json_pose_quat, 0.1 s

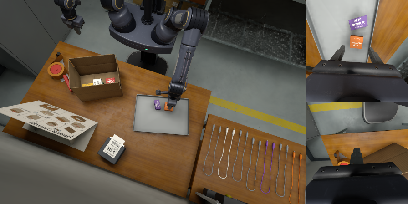R 282 -350 1022, 1 0 -100, 0 100 0, 0. L 494 321 907, 0 0 -100, -98 -19 0, 74. Base. Camera 888 269 1937, -33 -4 -94, -30 95 6
{"right": {"position": [0.282, -0.350, 1.022], "rotation": [0.003, -0.002, 1.000, 0.000], "gripper": 0.000}, "left": {"position": [0.494, 0.321, 0.907], "rotation": [0.001, 0.771, -0.637, 0.001], "gripper": 0.074}, "base": [0.000, 0.000, 0.000]}

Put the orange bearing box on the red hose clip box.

{"right": {"position": [0.282, -0.349, 1.022]}, "left": {"position": [0.495, 0.328, 0.891], "rotation": [0.001, 0.768, -0.641, 0.002]}}
